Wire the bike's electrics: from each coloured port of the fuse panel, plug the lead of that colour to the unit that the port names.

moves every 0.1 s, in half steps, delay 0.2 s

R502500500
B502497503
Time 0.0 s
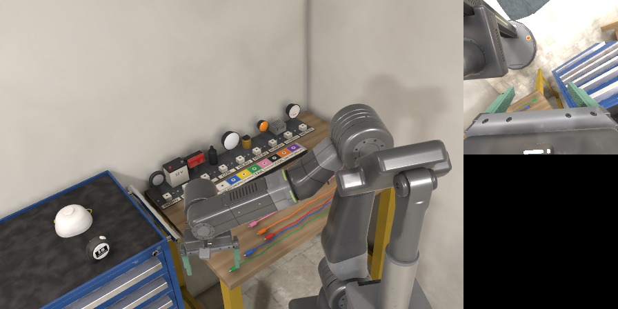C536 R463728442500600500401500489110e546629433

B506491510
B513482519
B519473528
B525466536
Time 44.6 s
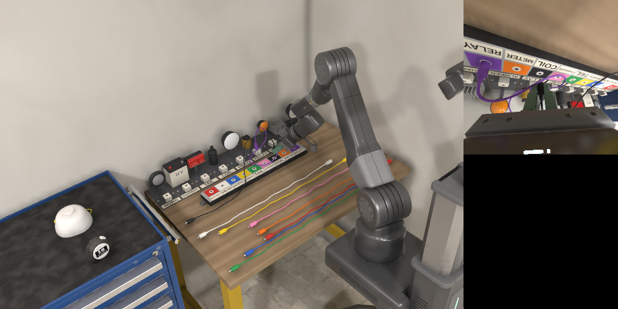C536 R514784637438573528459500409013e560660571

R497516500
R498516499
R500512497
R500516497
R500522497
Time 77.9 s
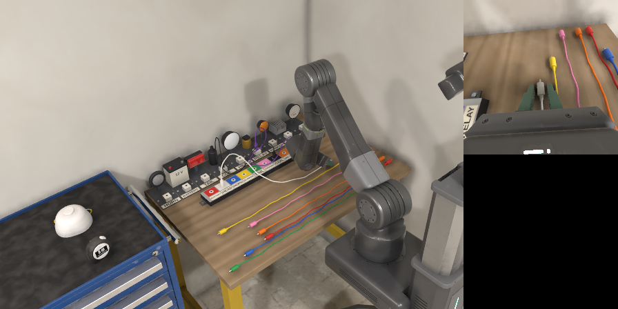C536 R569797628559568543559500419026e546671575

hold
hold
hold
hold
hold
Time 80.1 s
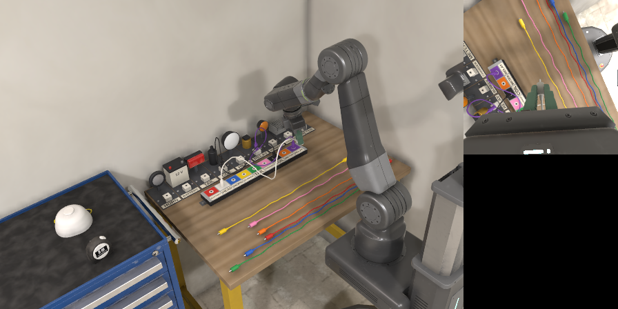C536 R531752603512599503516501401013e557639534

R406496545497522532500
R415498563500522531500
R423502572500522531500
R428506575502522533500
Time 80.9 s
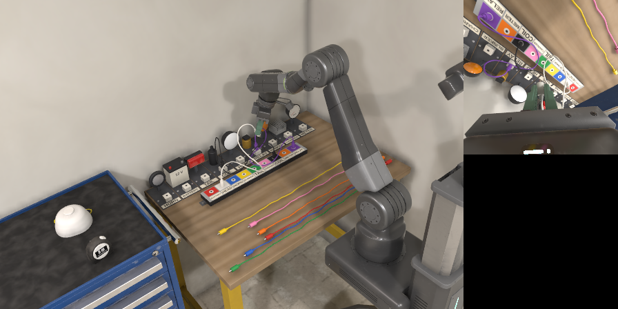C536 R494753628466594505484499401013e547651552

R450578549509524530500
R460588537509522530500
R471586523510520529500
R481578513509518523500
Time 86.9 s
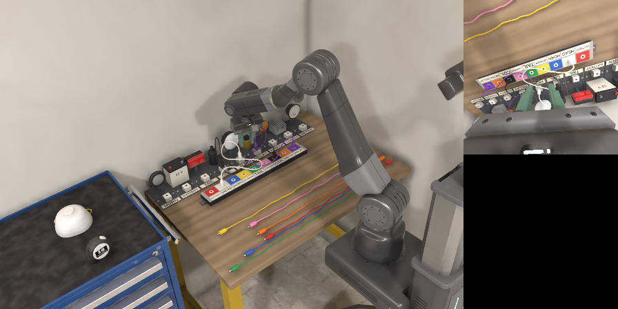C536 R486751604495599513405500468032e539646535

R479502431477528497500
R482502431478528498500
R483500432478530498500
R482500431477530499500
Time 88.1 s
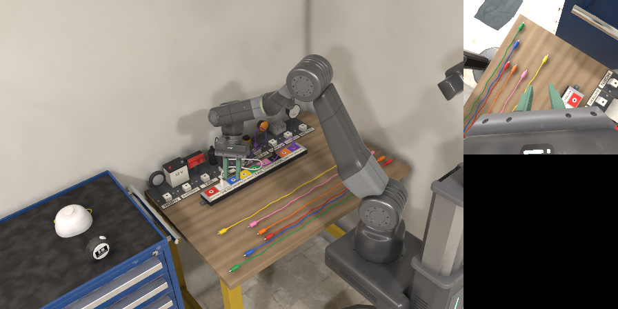C536 R471756559487593465406500535032e535646528

R481540448480530512500
R480546455480530512500
R481552464481530513500
R481558469483528515500
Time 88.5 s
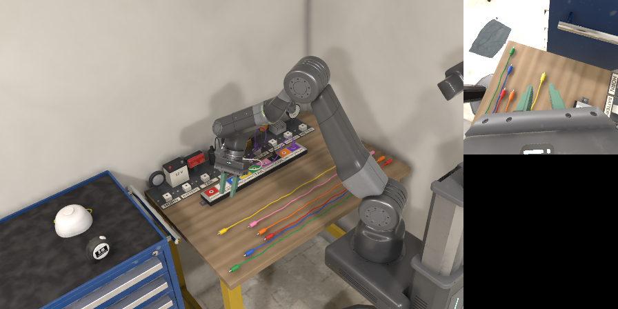C536 R466765547471585457417500556032e532648529

R485562475485528516500
R487562481485528516500
R489554488486526514500
R492542491489522514500
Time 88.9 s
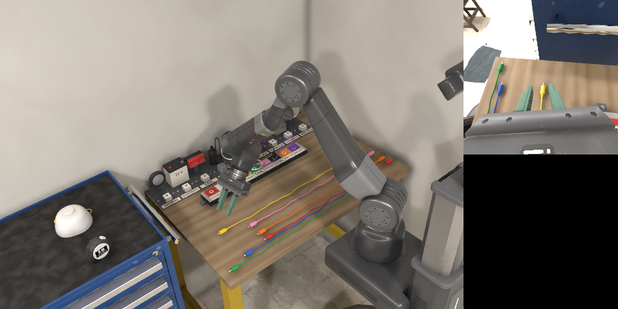C536 R462779541452575455432500573032e526654535

R495530493494516511500
R498520496496510505500
R498510496497504503500
R498504499
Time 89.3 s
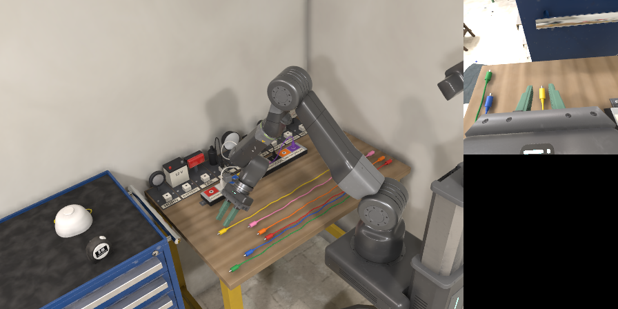C536 R460787540441569458442500581032e522659540

hold
hold
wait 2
R503518500500500500493
R503536500
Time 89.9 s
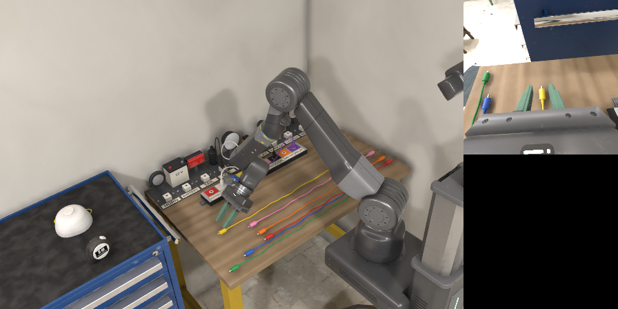C536 R459788540440568458442500582032e522660541

R503538500
R503528500
R503518500
R503510500
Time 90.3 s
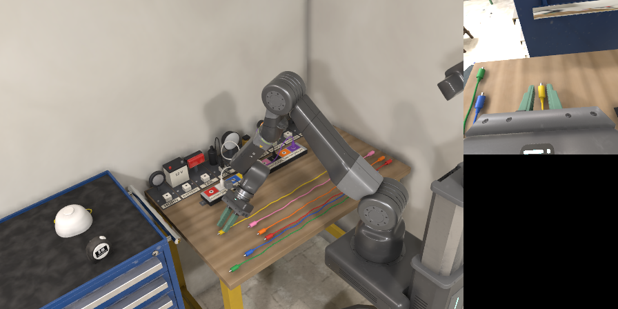C536 R460795540441568457442500581025e518666544

hold
hold
R503498500500500500475
hold
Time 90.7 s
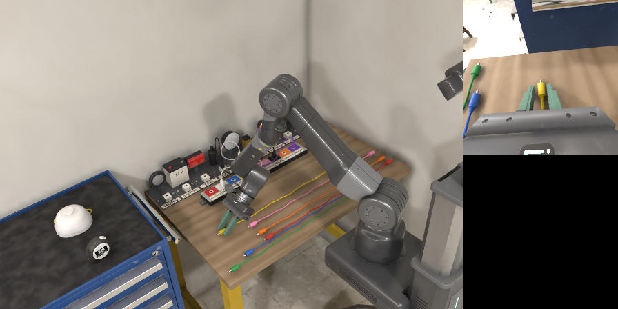C536 R460797540440568458442500582025e517667545

hold
hold
hold
hold
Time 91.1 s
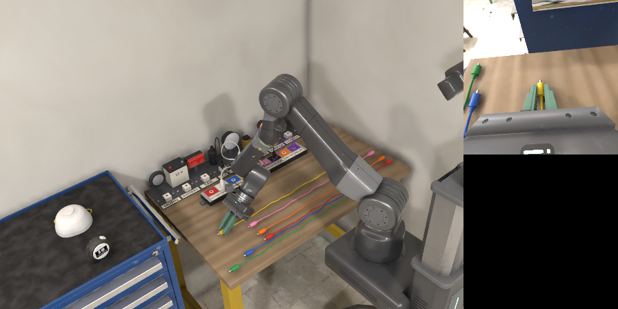C536 R460797540441568457442500582014e517667545

R504486501501498498500
R507470504504496495500
R511452506509492489500
R512440507514488483500
R515428510518484478500
R518422512521484478500
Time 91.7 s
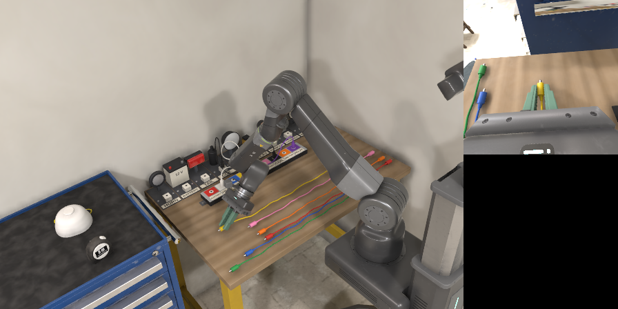C536 R461789541447574458438500579014e522658538

R519422521522484476500
R520426526522482476500
R519432536523482478500
R520436545525484479500
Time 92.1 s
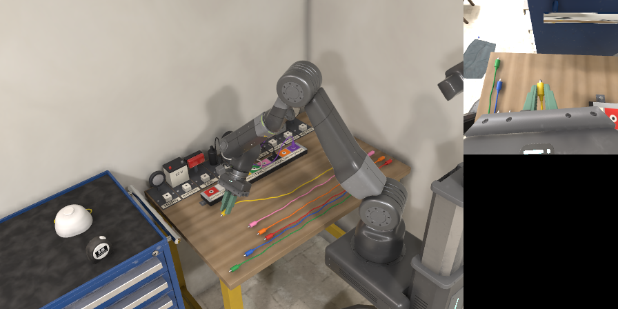C536 R465773545466587465429500570014e531648527

R523444555524484481500
R523452560524482481500
R522462567525482482500
R521472572527482483500
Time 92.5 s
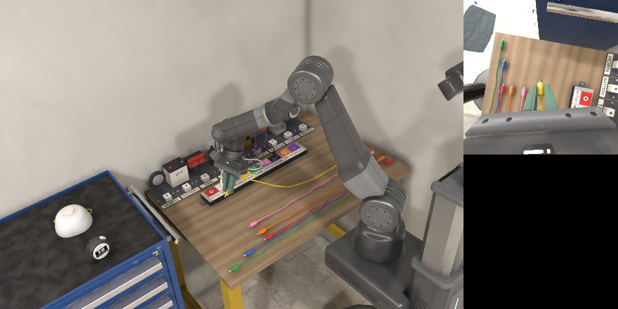C536 R469759556484596478420500561014e536644523

R519482575527482483500
R518488576528482484500
R519492578527484486500
R519494578529484487500
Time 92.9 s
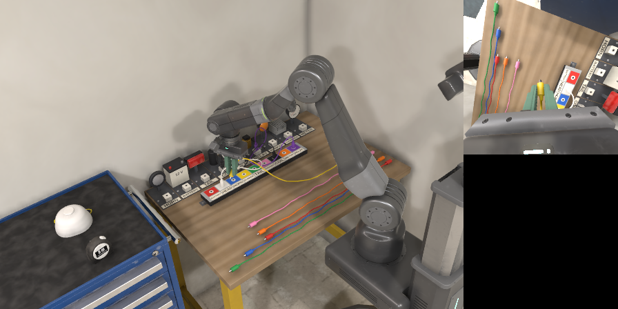C536 R473754572499600497413500549014e534645525

R519504578530482488500
R518512576530482488500
R517524574530484488500
R517536568530484491500
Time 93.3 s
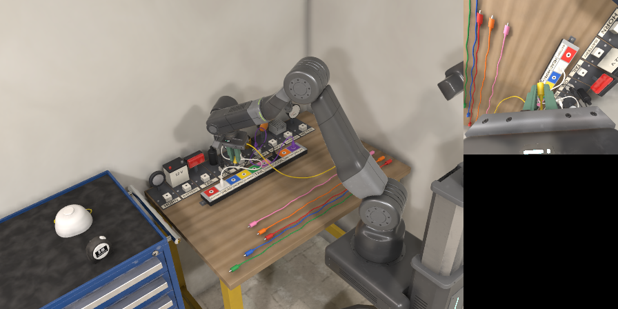C536 R477754590507598519407500537014e532648529

R515548561530482491500
R511558553532482493500
R509566543531482494500
R509570533531482494500
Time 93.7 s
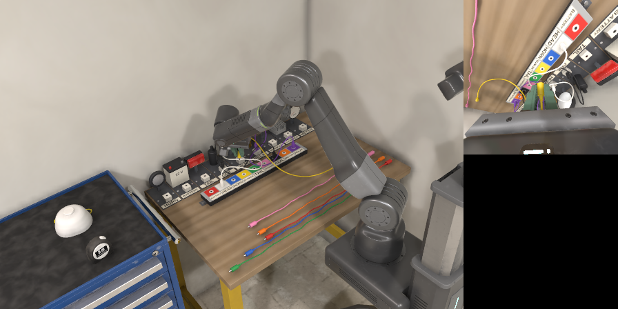C536 R480763605511590542403501525014e526654534

R507568523528484497500
R503560513524486499500
R502544507518488500500
R503530505510492500500
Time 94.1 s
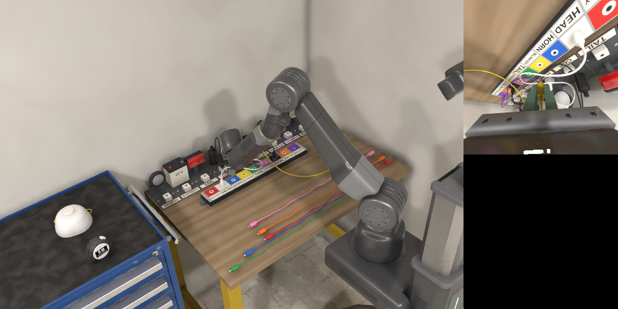C536 R481777612508578562401500513014e520662541

R503518503504496501500
R503508500
R503502500
hold
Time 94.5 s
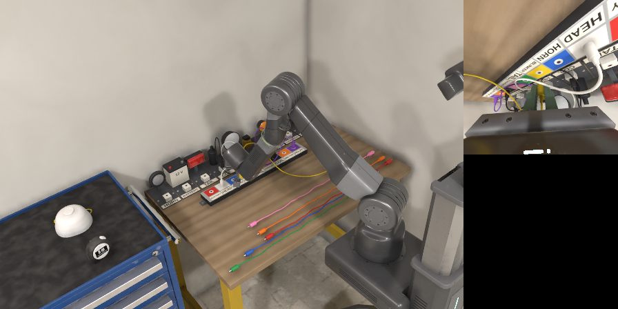C536 R481783613505573568400500508014e518665544

hold
R503506500
R504514501
R503516503
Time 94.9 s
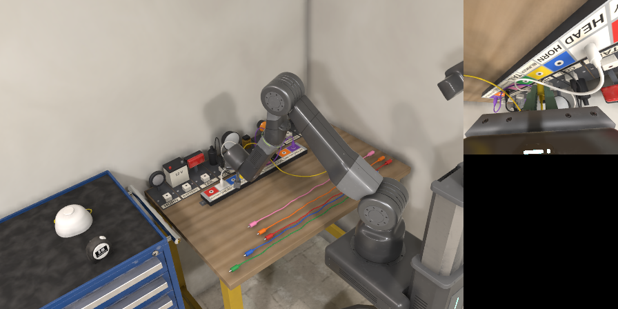C536 R481784614505573568400500508014e518665544

R502514501
R501516498
R503520497
R504522498
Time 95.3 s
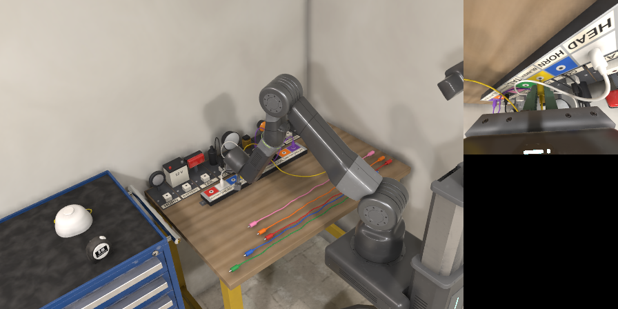C536 R481788614505573568400500508014e516668546

R503528500
R503528500
R503522500
R503514500
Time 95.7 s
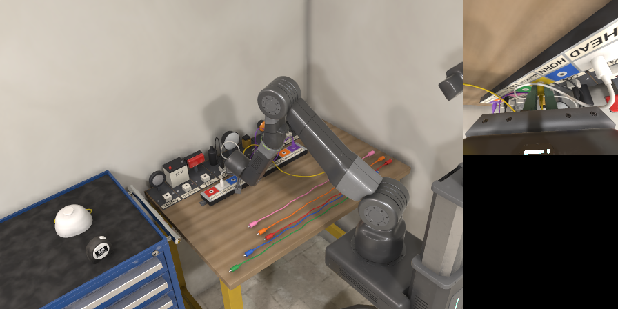C536 R481790614505572569400500508014e515670547

R503504500
R503502500
hold
hold
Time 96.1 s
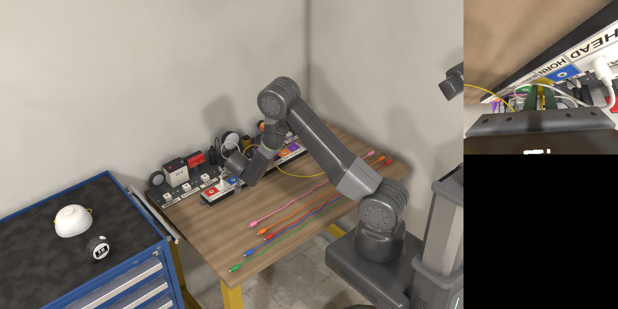C536 R481790614505573569400500508014e515670547

R501498498500500500500
hold
hold
hold
R503498500500500500510
R503498500500500500509
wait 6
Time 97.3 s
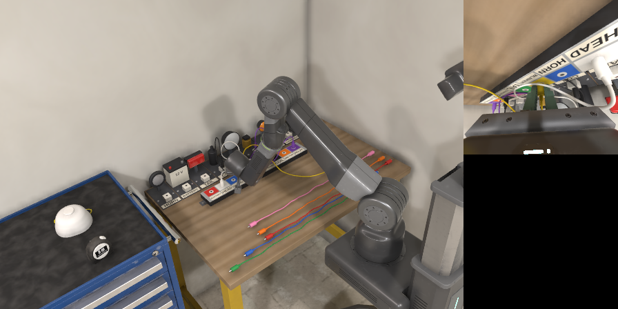C536 R481790614505573568400500508014e515669547

R501496496500500500510
R501486493
R500474487497498500500
R501460480494496501500
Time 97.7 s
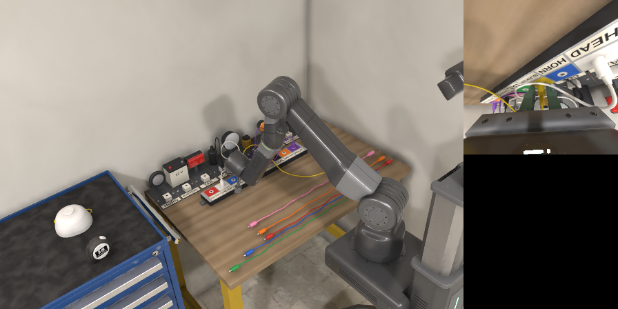C536 R481790613506573568400500508023e516668546

R500448474492490501500
R500438472489482501500
R501434470484476500500
R504434470481472498500
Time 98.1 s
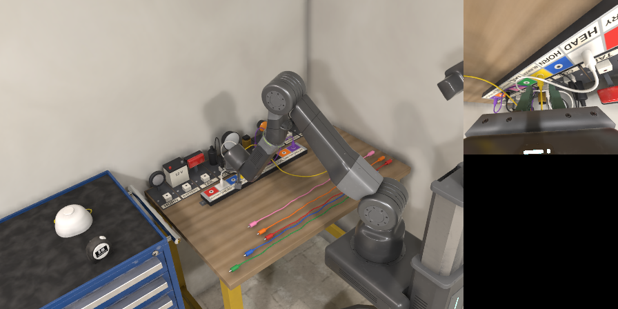C536 R481780609501576565400500502033e523659539

R509434474480470496500
R519434477480470496500
R529436480478470495500
R543444486479470494500
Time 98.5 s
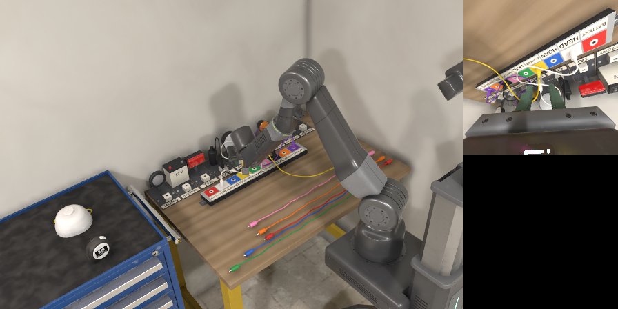C536 R482765603490585552402500480033e536647531

R553454492479468491500
R563466502480468489500
R568478509480468489500
R571488514482468488500
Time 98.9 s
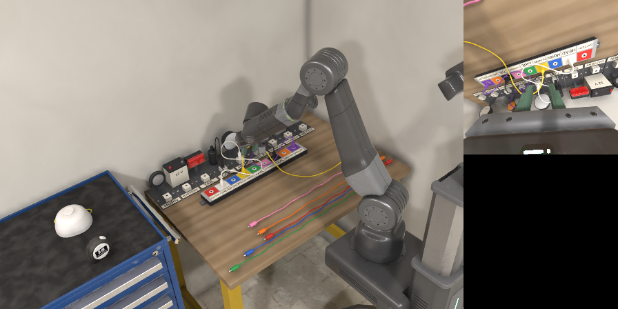C536 R492754600483592535410500457033e549640527

R570494516482468488500
R570498519483470486500
R572500520484470485500
R572502520485468483500
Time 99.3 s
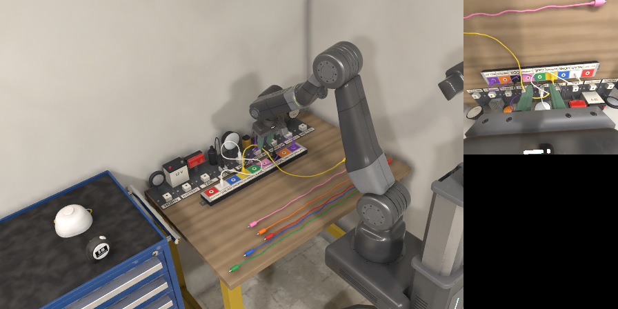C536 R507751604485597518422500437033e555639531

R570502521485468483500
R570502521487470484500
R569502520488470483500
R570502519490470481500
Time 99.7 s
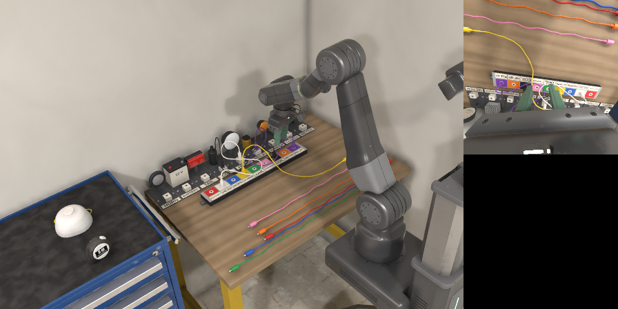C536 R522752609494600504440500420033e557640538

R570502521491470480500
R569502520491468480500
R569500520494468479500
R570500519496470479500
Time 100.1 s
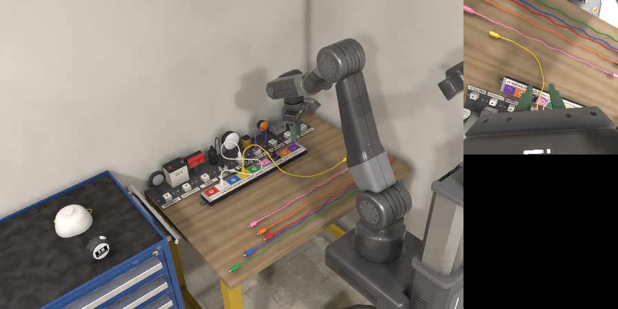C536 R538753614509600496460499408033e558643544

R570502519496470479500
R569504520496470479500
R569508520496470479500
R569512520498470477500
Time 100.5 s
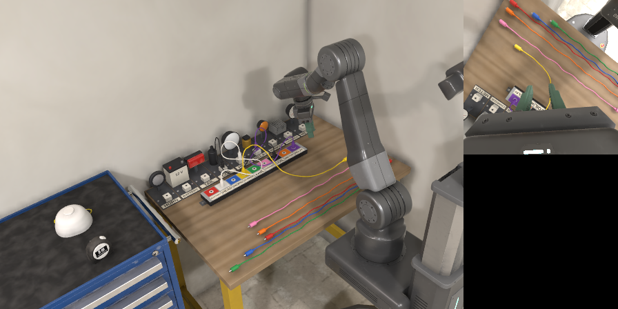C536 R553753618525597496483500401033e559644548

R566518520501468477500
R560526521502468478500
R557534518504470480500
R554540519506470479500
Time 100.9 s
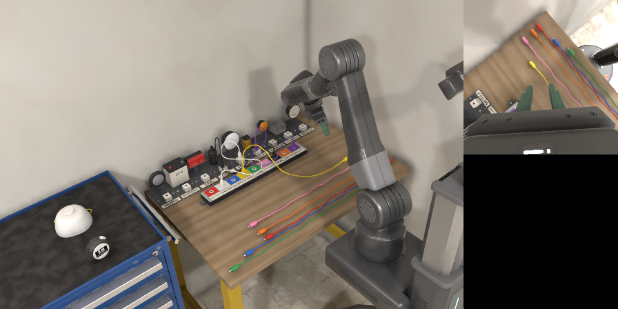C536 R568757624541591502507499400033e560647553

R549546519506470479500
R540554517506468479500
R534558515509468479500
R528562513511470480500
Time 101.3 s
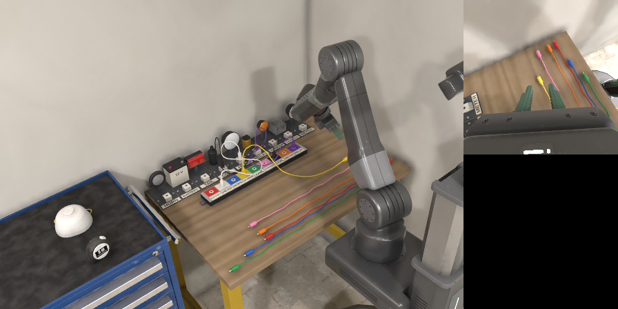C536 R580767628553583516530500405033e560651559

R522562511510470482500
R516556508510472485500
R513544506510476488500
R507532504508482491500
